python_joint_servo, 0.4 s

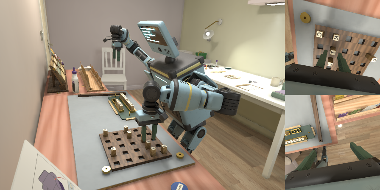R joints 168 62 -105 105 -55 116 -132, 365 -350 1257, 0 0 -100, 0 -100 0, 110. L joints 148 74 -115 100 -79 97 113, 448 461 1062, 0 0 -100, 100 -4 0, 33. Torso joints 437. Base. Camera 761 1087 1509, -38 -86 -35, -92 39 4
right.servo_j([2.931, 1.082, -1.828, 1.829, -0.966, 2.020, -2.311])
right.gripper.move(0.110)
left.servo_j([2.577, 1.285, -2.007, 1.750, -1.384, 1.688, 1.973])
left.gripper.move(0.033)
torso.move(0.437)
base.move(0.000, 0.000, 0.000)

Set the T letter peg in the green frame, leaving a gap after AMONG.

right.servo_j([2.931, 1.081, -1.828, 1.829, -0.965, 2.020, -2.311])
left.servo_j([2.560, 1.286, -2.011, 1.757, -1.395, 1.669, 1.975])
